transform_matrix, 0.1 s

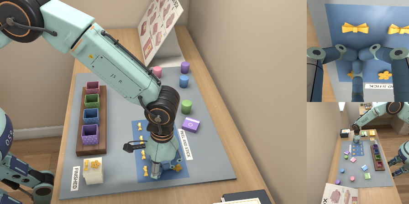R 555 -246 8, 1 0 -100, 53 85 0, 4, tips 0 -9 133, 8 5 133, -10 5 133. Base. Camera 438 -690 673, 15 74 -66, 98 -20 1
matrix: -0.850 0.526 0.009 0.555 0.526 0.850 -0.005 -0.246 -0.010 0.001 -1.000 0.008; gripper: 0.004; thumb: 0.000 -0.009 0.133; index: 0.008 0.005 0.133; middle: -0.010 0.005 0.133
base: 0.000 0.000 0.000

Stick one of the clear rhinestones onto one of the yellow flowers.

matrix: -0.850 0.527 0.008 0.554 0.527 0.850 -0.004 -0.246 -0.009 0.001 -1.000 0.008; gripper: 0.000; thumb: 0.000 0.002 0.123; index: -0.009 -0.005 0.117; middle: 0.009 -0.005 0.117
